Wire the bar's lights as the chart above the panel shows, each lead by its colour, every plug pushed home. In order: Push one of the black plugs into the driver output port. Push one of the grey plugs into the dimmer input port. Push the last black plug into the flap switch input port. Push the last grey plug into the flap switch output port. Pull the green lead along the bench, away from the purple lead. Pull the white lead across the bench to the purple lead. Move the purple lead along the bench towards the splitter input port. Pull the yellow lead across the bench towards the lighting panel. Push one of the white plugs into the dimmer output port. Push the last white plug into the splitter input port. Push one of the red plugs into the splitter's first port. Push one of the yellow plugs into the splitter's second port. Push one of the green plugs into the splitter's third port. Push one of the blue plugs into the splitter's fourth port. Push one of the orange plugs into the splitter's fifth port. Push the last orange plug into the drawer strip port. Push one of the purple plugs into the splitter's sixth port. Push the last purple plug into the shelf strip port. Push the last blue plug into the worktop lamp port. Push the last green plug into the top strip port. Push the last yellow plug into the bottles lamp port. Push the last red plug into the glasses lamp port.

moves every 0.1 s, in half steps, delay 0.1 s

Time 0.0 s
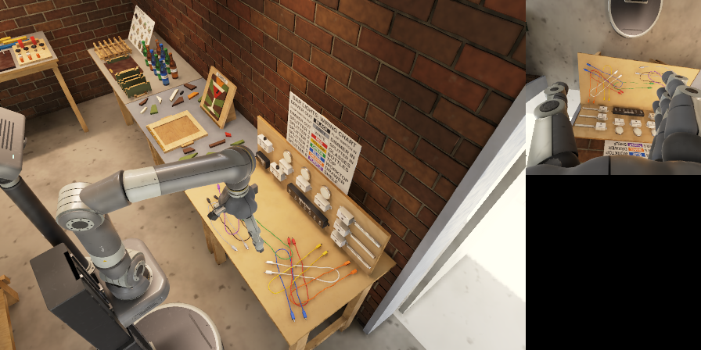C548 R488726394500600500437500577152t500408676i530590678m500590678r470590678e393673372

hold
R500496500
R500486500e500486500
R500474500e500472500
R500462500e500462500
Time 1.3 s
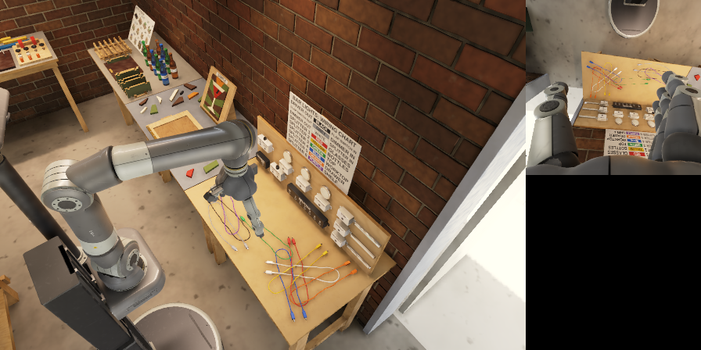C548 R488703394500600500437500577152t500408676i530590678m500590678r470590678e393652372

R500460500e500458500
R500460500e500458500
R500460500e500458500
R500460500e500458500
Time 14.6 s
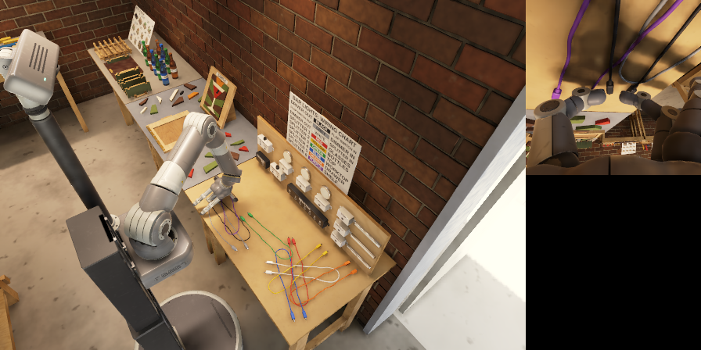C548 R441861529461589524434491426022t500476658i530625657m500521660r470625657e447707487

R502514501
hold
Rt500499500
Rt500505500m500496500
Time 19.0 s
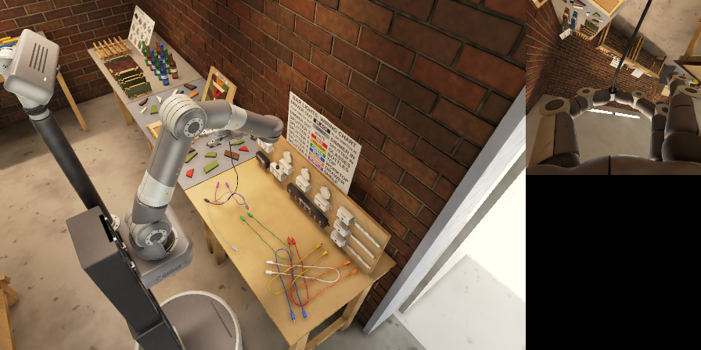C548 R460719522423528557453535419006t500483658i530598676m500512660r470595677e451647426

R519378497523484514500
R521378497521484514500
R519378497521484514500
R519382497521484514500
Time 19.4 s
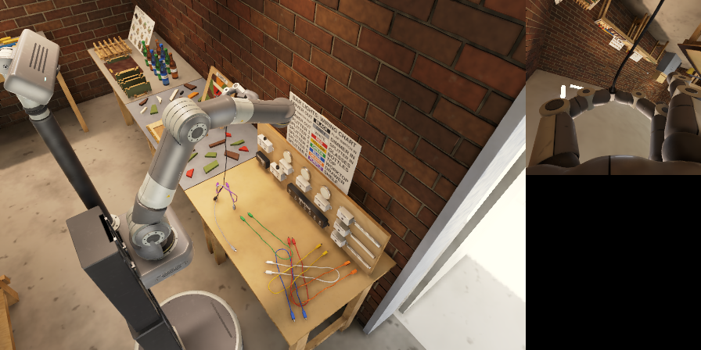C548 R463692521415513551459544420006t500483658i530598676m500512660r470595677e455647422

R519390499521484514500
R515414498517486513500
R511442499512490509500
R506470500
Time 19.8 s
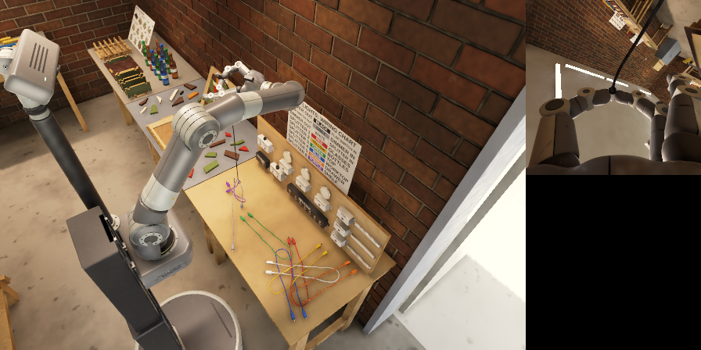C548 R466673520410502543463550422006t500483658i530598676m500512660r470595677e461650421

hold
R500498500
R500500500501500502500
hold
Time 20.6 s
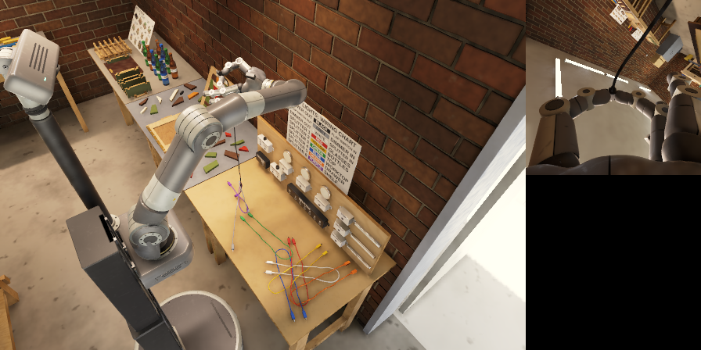C548 R467671520410500543463550422006t500483658i530598676m500512660r470595677e462651421

R501488502489500503500
R503474505477500510500
R505460505467500516500
R509450506457500522500
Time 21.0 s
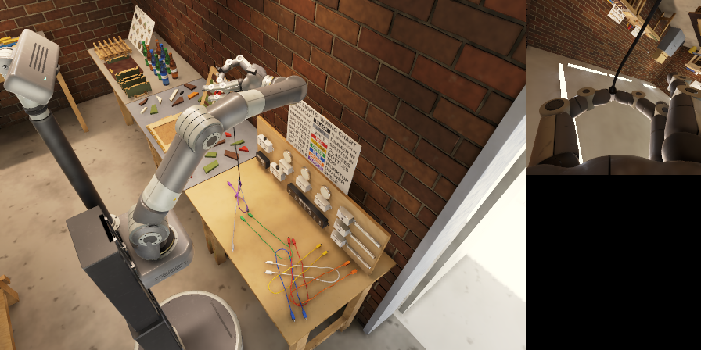C548 R467666521410500543460534415006t500483658i530598676m500512660r470595677e463651420

R508444508450500524500
R508442508448500524500
R508442508450500524500
R510442509450502526500
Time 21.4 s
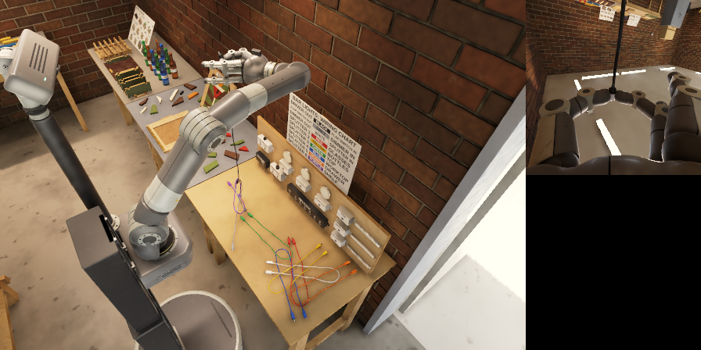C548 R469654523410501543457492410006t500483658i530598676m500512660r470595677e465653420

R510444509450502526500
R508448508453500523500
R505458505464500518500
R503472505476500512500
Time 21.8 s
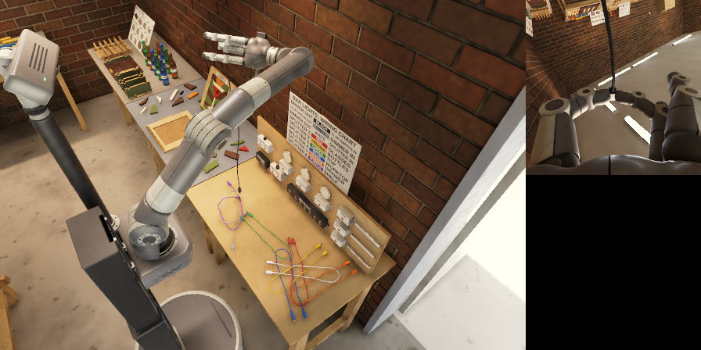C548 R471643525410501543461456419006t500483658i530598676m500512660r470595677e468655422

R501486502488500507500
hold
hold
hold
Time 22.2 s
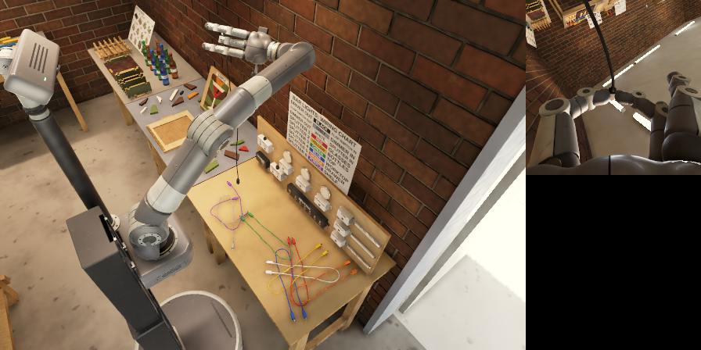C548 R471641525410500543463450422006t500483658i530598676m500512660r470595677e469656422

hold
hold
hold
hold
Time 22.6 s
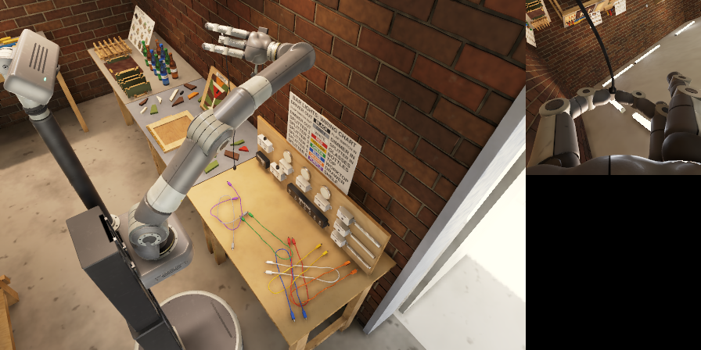C548 R471641525410500543463450422006t500483658i530598676m500512660r470595677e469656422

hold
hold
hold
hold
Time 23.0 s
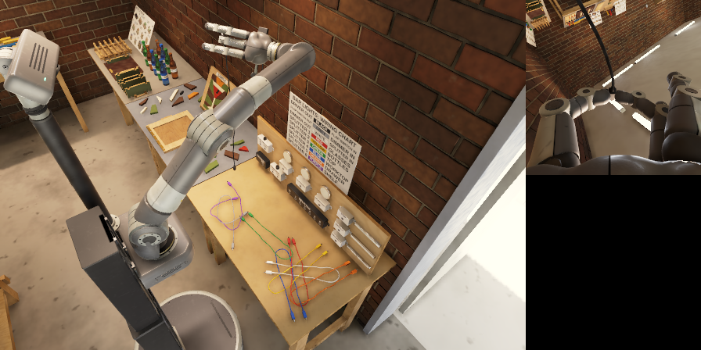C548 R471641525410500543463450422006t500483658i530598676m500512660r470595677e469656422

hold
hold
hold
hold
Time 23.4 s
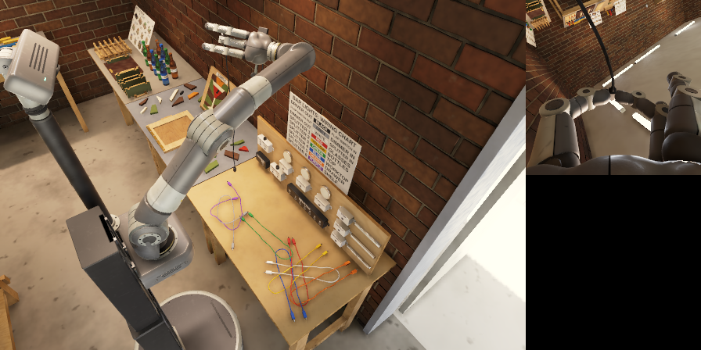C548 R471641525410500543463450422006t500483658i530598676m500512660r470595677e469656422

hold
hold
hold
hold
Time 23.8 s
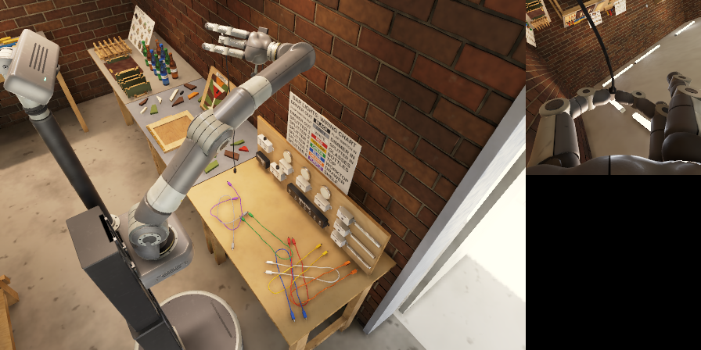C548 R471641525410500543463450422006t500483658i530598676m500512660r470595677e469656422

hold
hold
hold
hold
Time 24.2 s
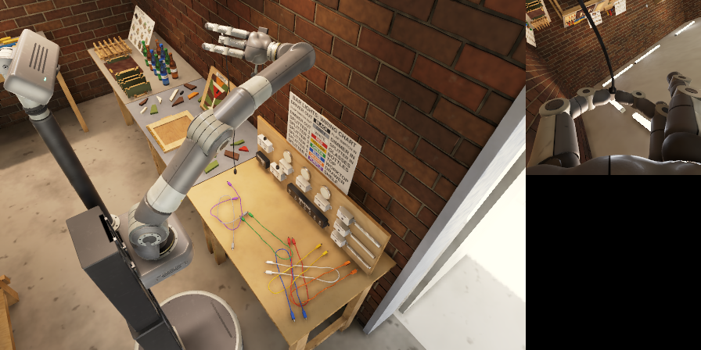C548 R471641525410500543463450422006t500483658i530598676m500512660r470595677e469656422

hold
hold
hold
hold
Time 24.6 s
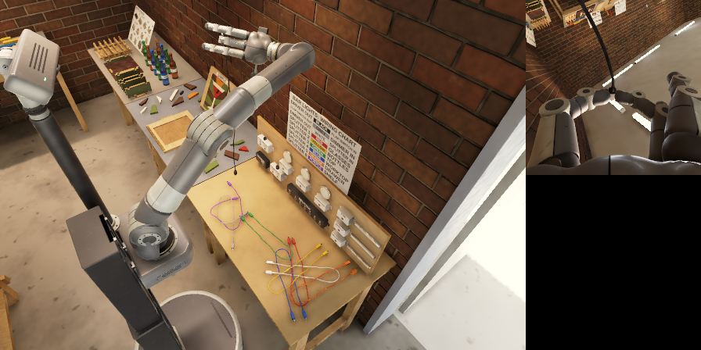C548 R471641525410500543463450422006t500483658i530598676m500512660r470595677e469656422

hold
hold
hold
hold
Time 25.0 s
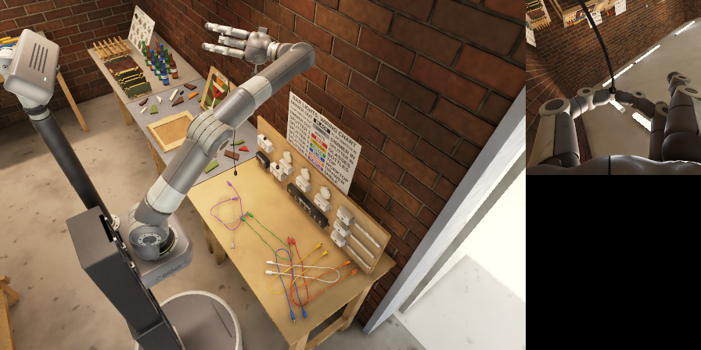C548 R471641525410500543463450422006t500483658i530598676m500512660r470595677e469656422

hold
hold
hold
hold
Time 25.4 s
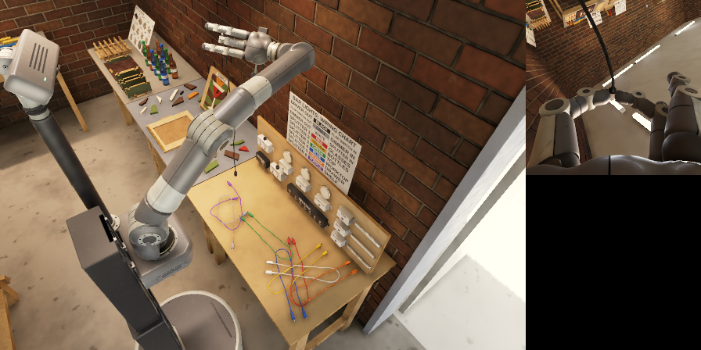C548 R471641525410500543463450422006t500483658i530598676m500512660r470595677e469656422

hold
hold
hold
hold
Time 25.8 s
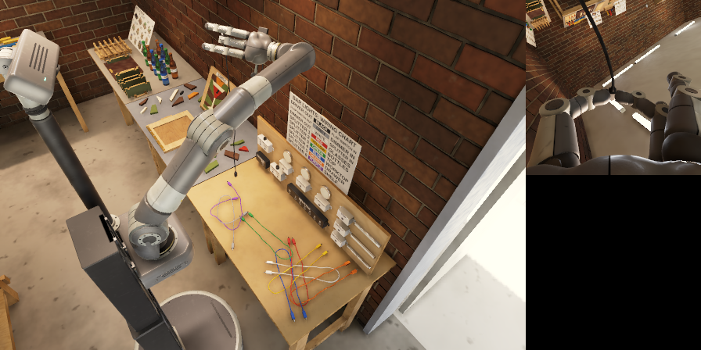C548 R471641525410500543463450422006t500483658i530598676m500512660r470595677e469656422

hold
hold
hold
hold
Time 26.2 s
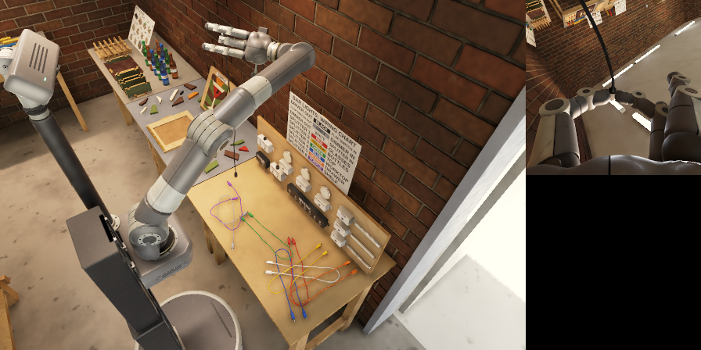C548 R471641525410500543463450422006t500483658i530598676m500512660r470595677e469656422

hold
hold
hold
hold
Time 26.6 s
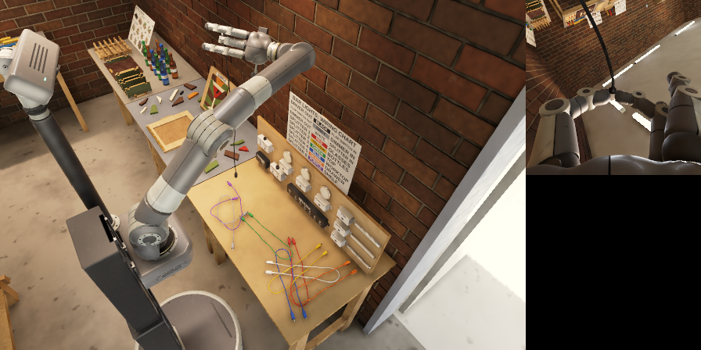C548 R471641525410500543463450422006t500483658i530598676m500512660r470595677e469656422

hold
hold
hold
R506518485500502500500
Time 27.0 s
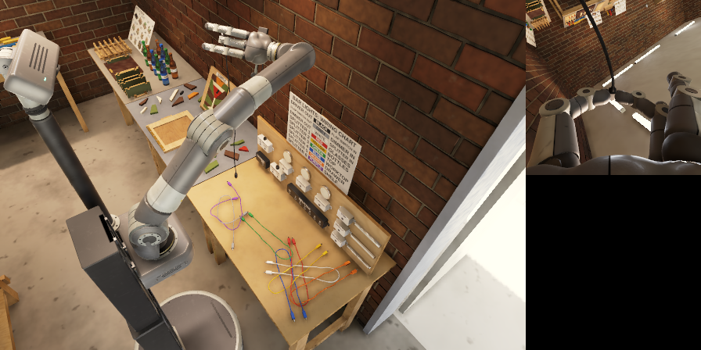C548 R471641525410500543463450422006t500483658i530598676m500512660r470595677e469656422

R514540469501504498500
R524562446499506498500
R530580433497506497500
R533592428497506495500
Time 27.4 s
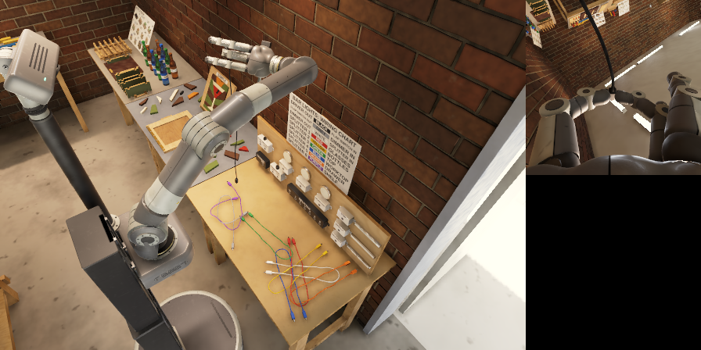C548 R476654515412502547459450424006t500483658i530598676m500512660r470595677e466652413

R534596426497506495500
R534596424497506495500e493494471
R534596424497504495500e497498479
R534596426495504495500e506502479
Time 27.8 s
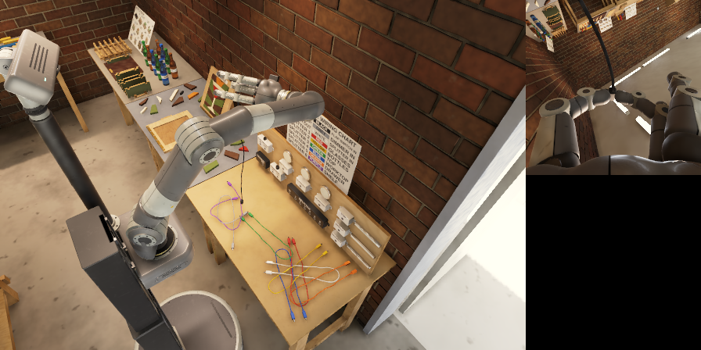C548 R483675498415504552453450427006t500483658i530598676m500512660r470595677e464650406

R533596428495506495500
R534596426497506495500
R532594426495506495500
R533598428495506495500
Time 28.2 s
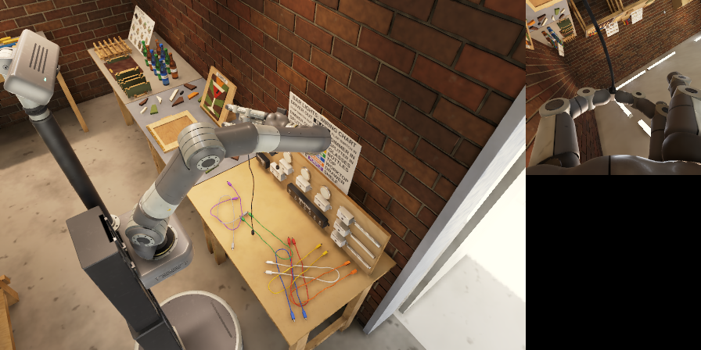C548 R491697482418508556448450431006t500483658i530598676m500512660r470595677e467651402

R532600434495508495500
R529606445494512492500
R523612459492514492500
R514616479490518491500
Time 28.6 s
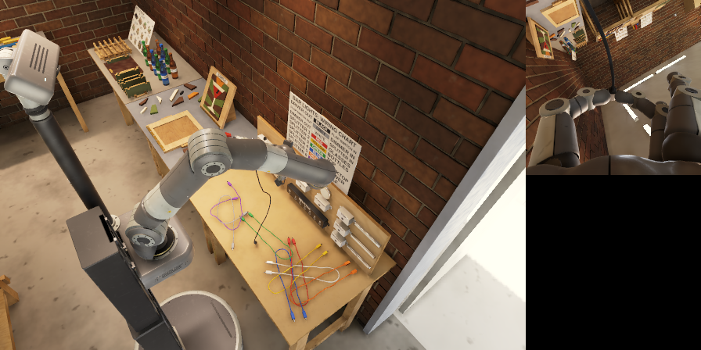C548 R497720470423513563440450437006t500483658i530598676m500512660r470595677e472655402

R510618501487522488500i500501499
R502614525485526488500
R495610544483528487500
R488604561480530489500i500498500
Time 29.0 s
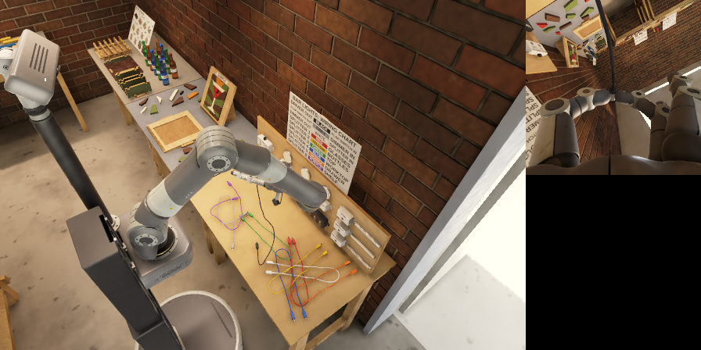C548 R498746475437524574427450454006t500483658i530598675m500512660r470595677e474658410

R483594574480530489500e481496559
R481590580482530491500i500497501
R480590584481530493500
R483590582479532494500
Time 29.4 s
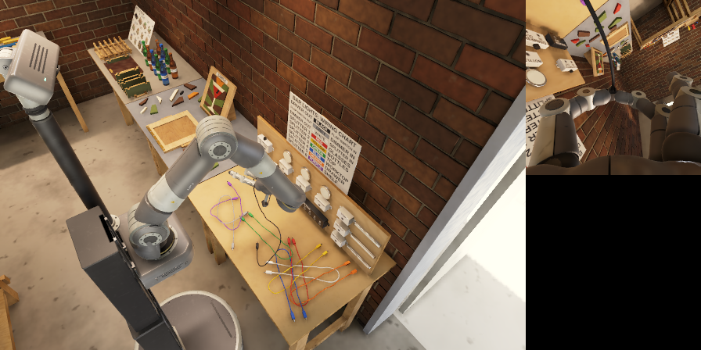C548 R495768492456537582417449478006t500483658i530595676m500512660r470595677e473659422

R483588582479532494500
R480588584480532497500
R480588586482532499500
R482588586481532501500
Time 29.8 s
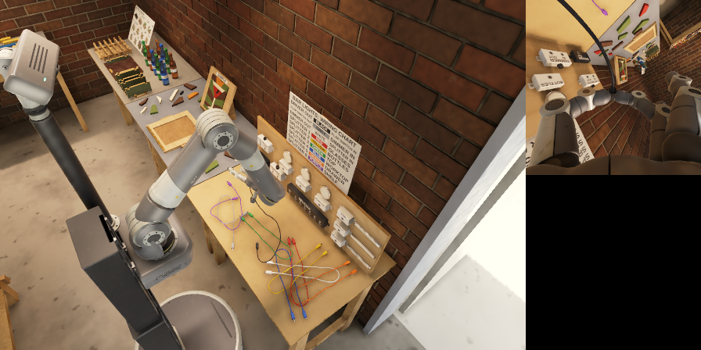C548 R491788510475550583414450504006t500483658i530595676m500512660r470595677e472664435

R482588586481530501500
R480588586481532503500e483540580
R479588588483532504500e478546585
R481588588482532506500e476552583
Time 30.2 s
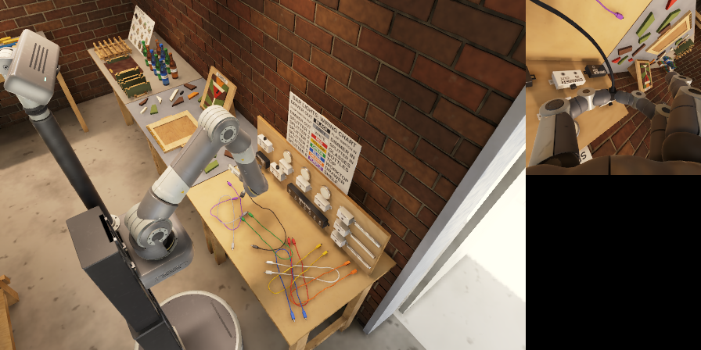C548 R488809528491560579419450530006t500483658i530595676m500512660r470595677e470673452

R484588587483532508500e473558582
R486582585486530507500
R489576584488528507500
R496566578490526508500
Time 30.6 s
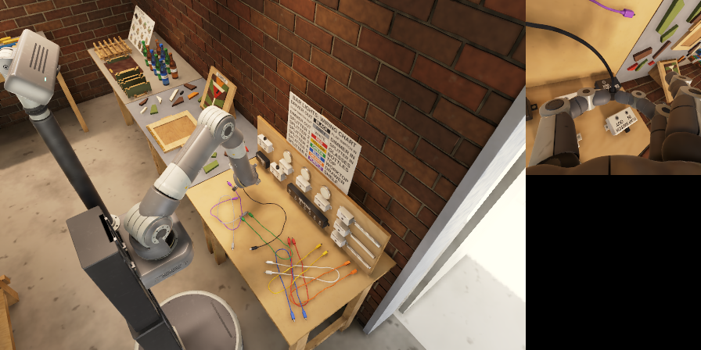C548 R485828546503569572430450551006t500483658i530595676m500512660r470595677e465687468

R506558574492524508500
R511550569492520506500
R514546566494518507500
R514542564496516507500
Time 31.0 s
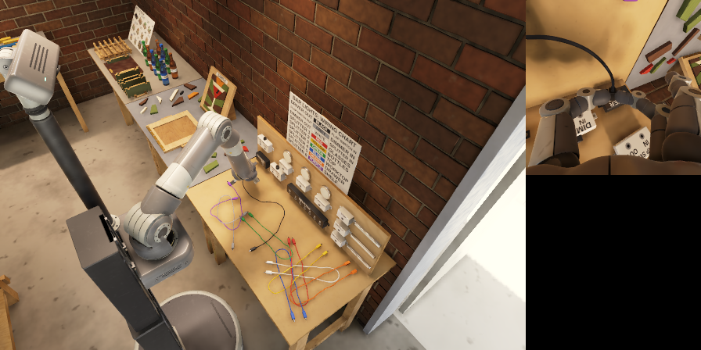C548 R487841560509575566441451564006t500483658i530595676m500512660r470595677e462700477

R515538562496516507500
R515532554497514505500
R510524542498512506500
R506510526
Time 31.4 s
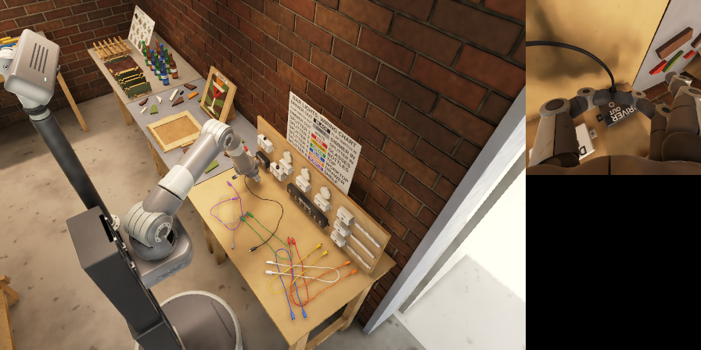C548 R490849570512577562450451571006t500483658i530595676m500512660r470595677e463711480

R503500511
hold
R499498502
hold
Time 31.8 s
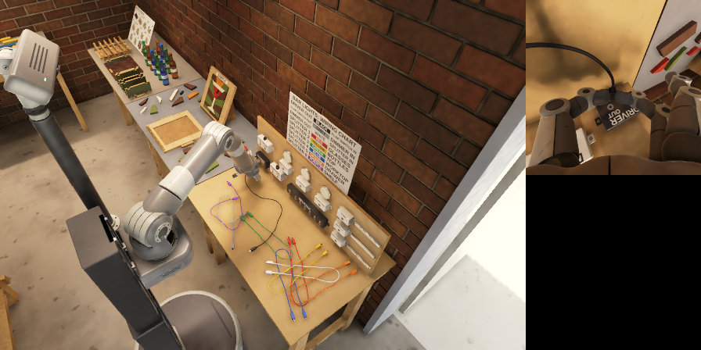C548 R491850572512577563451450571006t500483658i530595676m500512660r470595677e463712480

hold
hold
hold
R507498504499496502500
R518494509499492502500
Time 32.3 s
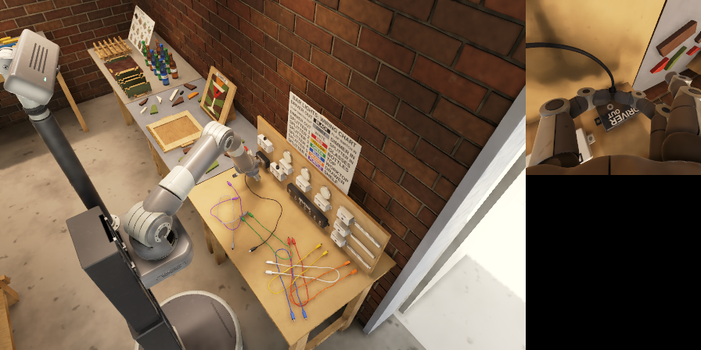C548 R491849572511577563450450571006t500483658i530595676m500512660r470595677e465712479

R524494510500494500500
R522496512
R515498512
R514498510
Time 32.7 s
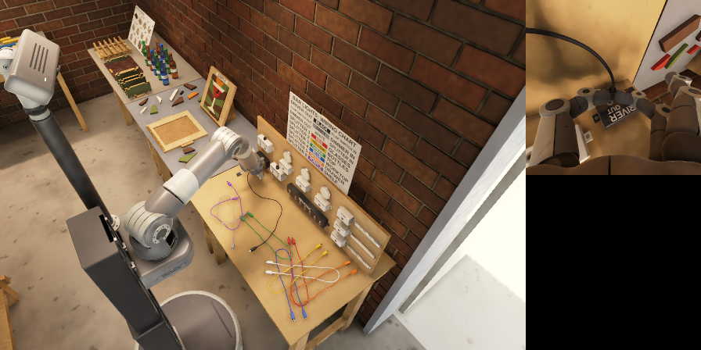C548 R496849575510577563448450570006t500483658i530595676m500512660r470595677e471716475

R511502505
R507502504
R504500507
R507498506
